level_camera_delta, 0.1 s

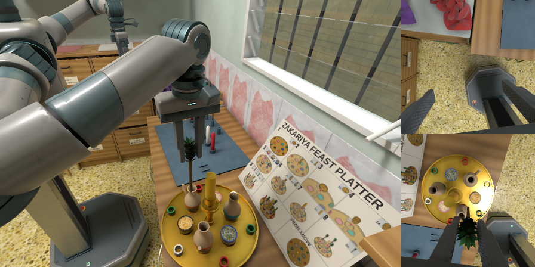R -27 326 378, -1 100 1, -93 0 -37, 33. L -400 308 1081, 0 100 0, 51 0 -86, 128. Base. Camera 633, 0 57 82, 100 0 0

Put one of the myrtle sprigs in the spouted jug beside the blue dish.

R527510439499500500494 L500500500 B500500500
